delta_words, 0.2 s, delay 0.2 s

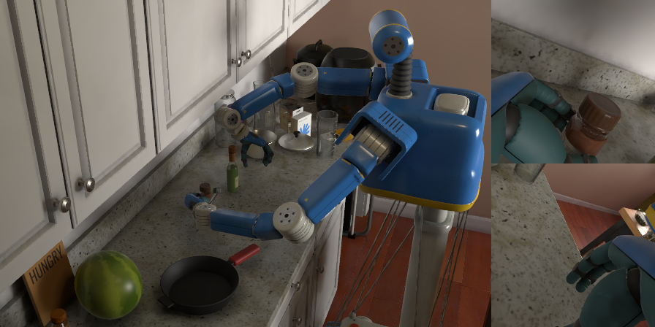R 34 1029 1891, 0 100 0, 96 0 27, 57, tips 15 11 125, 21 83 126, 4 83 125. L -146 1130 1810, 38 37 85, 91 -1 -41, 35, tips 15 -22 124, 20 -72 125, 3 -72 125. Camera 1194, 0 48 88, 100 0 0

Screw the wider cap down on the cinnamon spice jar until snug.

R right 0 open 1t500500500i500501500m500500500 L left 25 down 20 near 12 tipaway 0 close 15t504461485i500526491m501515495
